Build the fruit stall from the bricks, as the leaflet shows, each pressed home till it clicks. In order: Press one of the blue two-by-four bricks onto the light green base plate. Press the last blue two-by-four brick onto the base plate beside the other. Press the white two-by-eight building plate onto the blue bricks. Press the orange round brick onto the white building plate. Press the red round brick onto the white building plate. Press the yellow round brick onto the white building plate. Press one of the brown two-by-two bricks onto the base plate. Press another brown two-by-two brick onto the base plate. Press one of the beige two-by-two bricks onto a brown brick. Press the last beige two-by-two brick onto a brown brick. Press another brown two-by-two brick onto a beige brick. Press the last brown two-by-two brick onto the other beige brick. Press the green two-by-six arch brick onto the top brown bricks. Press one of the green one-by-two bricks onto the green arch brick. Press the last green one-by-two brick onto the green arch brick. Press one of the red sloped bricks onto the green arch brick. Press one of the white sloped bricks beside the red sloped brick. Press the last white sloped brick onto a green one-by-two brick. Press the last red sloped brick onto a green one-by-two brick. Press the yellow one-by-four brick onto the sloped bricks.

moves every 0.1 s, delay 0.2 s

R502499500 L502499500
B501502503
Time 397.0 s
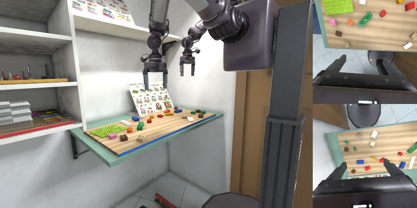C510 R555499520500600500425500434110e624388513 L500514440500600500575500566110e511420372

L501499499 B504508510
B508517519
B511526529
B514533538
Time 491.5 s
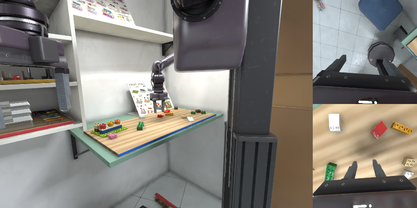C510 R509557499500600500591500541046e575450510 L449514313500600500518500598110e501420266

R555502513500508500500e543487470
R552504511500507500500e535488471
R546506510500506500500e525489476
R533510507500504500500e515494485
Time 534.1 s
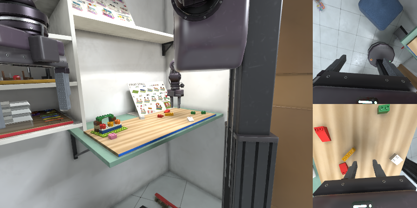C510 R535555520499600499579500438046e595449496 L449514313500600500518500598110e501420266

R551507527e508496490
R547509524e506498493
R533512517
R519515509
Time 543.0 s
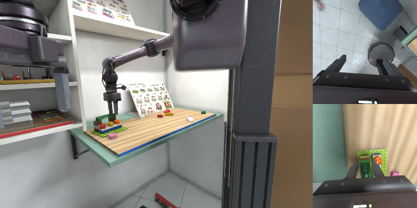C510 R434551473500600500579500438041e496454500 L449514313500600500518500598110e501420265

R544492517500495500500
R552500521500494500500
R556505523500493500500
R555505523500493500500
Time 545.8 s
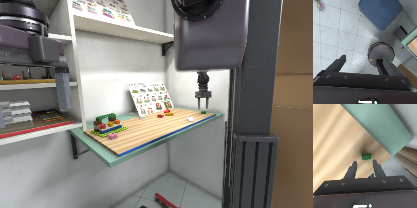C510 R587562534500600500600500502046e599432489 L449514313500600500518500598110e501420266

hold
hold
R501507499
R501515500
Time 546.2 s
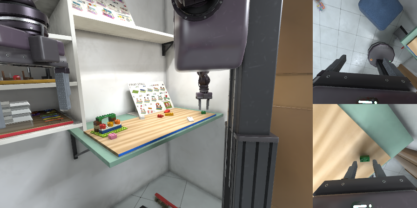C510 R588564534500600500600500502046e599434490 L449514313500600500518500598110e501420266

R500516500
R500512500
R500506499
R501501499
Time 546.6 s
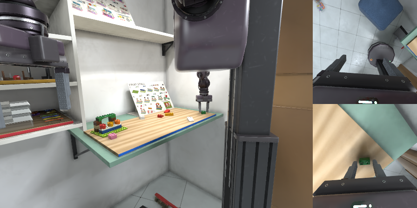C510 R588570534500600500600500502046e598438492 L449514313500600500518500598110e501420266

hold
R501500499500500500460
R501500499500500500460
R501499500500500500460
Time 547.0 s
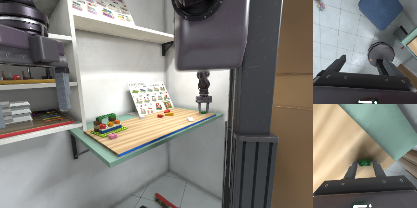C510 R588570534500600500600500502046e598438492 L449514313500600500518500598110e501420266

R501499500500500500460
hold
hold
hold
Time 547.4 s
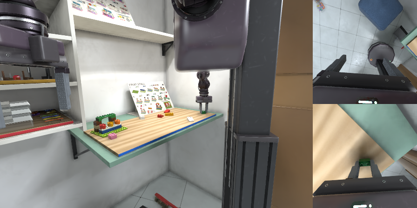C510 R588571534500600500600500502031e598438492 L449514313500600500518500598110e501420266

R500500499
R500501499
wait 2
R494490497
R484479495500501500500
R469478491500504500500
R455482487500505500500e500494498
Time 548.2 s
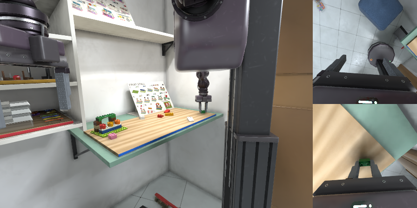C510 R586568534500600500600500501031e598437492 L449514313500600500518500598110e501420266

R446487484500505500500e499502502
R443491483500506500500
R444493483500506500500
R444494482500506501500e488511514
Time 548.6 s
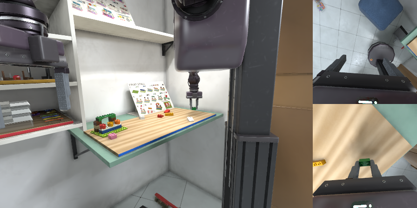C510 R562560527501600500600499493031e597435492 L449514313500600500518500598110e500419266

R444494480500506501500e484514517
R445493479499506500500e480515520
R445493478499506500500e475515522
R445493477500506500500e471517522
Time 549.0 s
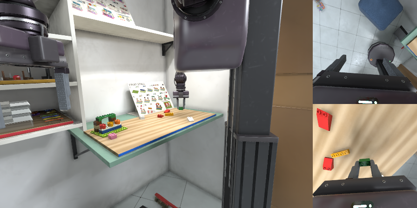C510 R537557519500600500599500483031e590440500 L449514313500600500518500598110e501419266

R446493477500506500500
R447493476500506500500
R447493475500506500500
R447493474500506501500
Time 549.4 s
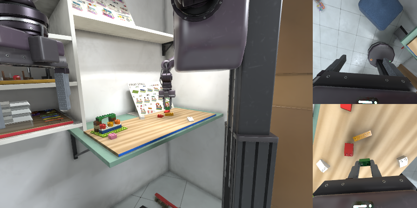C510 R512554509501600500597499474031e575447510 L449514313500600500518500598110e501420266

R447493473500506501500
R448493472500506500500
R449493471500506500500
R449493471500506500500e440507500
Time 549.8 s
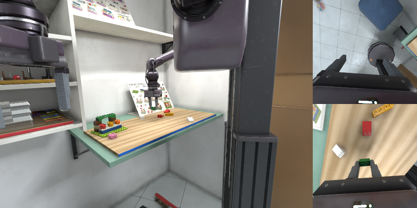C510 R488552497500600500594500466031e552452516 L449514313500600500518500598110e501420266

R450493470500506500500
R450493469500506501500
R451493468500506501500
R452493467500506500500e443502480
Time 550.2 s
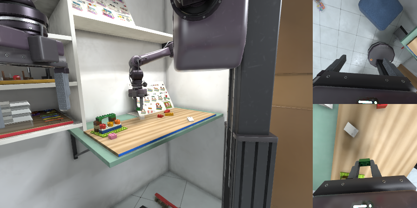C510 R467549486500600500591500458031e533455516 L449514313500600500518500598110e501420266

R452493466500506500500e443494475
R452492466500506501500e446487471
R452492465500506501500e448483465
R454493464500506500500e450481459
